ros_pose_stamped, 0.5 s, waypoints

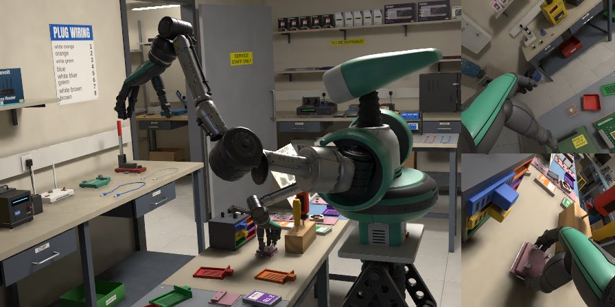R 465 -401 24, 0 -1 -100, -10 -99 1, 55, tips 15 11 125, 24 81 125, 6 81 125, -10 42 56, -22 41 51. L 482 331 624, 0 0 -100, -100 1 0, 96, tips 15 12 123, 21 -106 124, 4 -106 125, -13 -107 122, -28 -104 102. Base. Camera -269 1522 763, 40 -90 -18, -91 -40 -6
right_pose: {position: {x: 0.4652, y: -0.4006, z: 0.0237}, orientation: {x: 0.999, y: -0.052, z: 0.002, w: 0.004}}
right_gripper: {position: 0.0550}
right_thumb: {thumb_x: 0.0151, thumb_y: 0.0111, thumb_z: 0.1247}
right_index: {index_x: 0.0241, index_y: 0.0810, index_z: 0.1254}
right_middle: {middle_x: 0.0060, middle_y: 0.0813, middle_z: 0.1253}
right_ring: {ring_x: -0.0103, ring_y: 0.0416, ring_z: 0.0565}
right_little: {little_x: -0.0218, little_y: 0.0415, little_z: 0.0513}
left_pose: {position: {x: 0.4823, y: 0.3307, z: 0.6243}, orientation: {x: 0.704, y: -0.710, z: 0.001, w: 0.002}}
left_gripper: {position: 0.0960}
left_thumb: {thumb_x: 0.0151, thumb_y: 0.0120, thumb_z: 0.1231}
left_index: {index_x: 0.0211, index_y: -0.1057, index_z: 0.1242}
left_middle: {middle_x: 0.0040, middle_y: -0.1062, middle_z: 0.1253}
left_ring: {ring_x: -0.0125, ring_y: -0.1069, ring_z: 0.1216}
left_little: {little_x: -0.0281, little_y: -0.1044, little_z: 0.1022}
base: {forward: 0.0000, left: 0.0000, turn_left: 0.000}

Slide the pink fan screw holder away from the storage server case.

right_pose: {position: {x: 0.4455, y: -0.3799, z: 0.0247}, orientation: {x: 0.999, y: -0.052, z: 0.002, w: 0.004}}
right_gripper: {position: 0.0400}
right_thumb: {thumb_x: 0.0160, thumb_y: 0.0280, thumb_z: 0.1228}
right_index: {index_x: 0.0234, index_y: 0.0714, index_z: 0.1244}
right_middle: {middle_x: 0.0062, middle_y: 0.0727, middle_z: 0.1231}
right_ring: {ring_x: -0.0104, ring_y: 0.0427, ring_z: 0.0559}
right_little: {little_x: -0.0212, little_y: 0.0406, little_z: 0.0519}
left_pose: {position: {x: 0.4823, y: 0.3308, z: 0.6242}, orientation: {x: 0.704, y: -0.710, z: 0.001, w: 0.002}}
base: {forward: -0.0001, left: 0.0001, turn_left: 0.000}
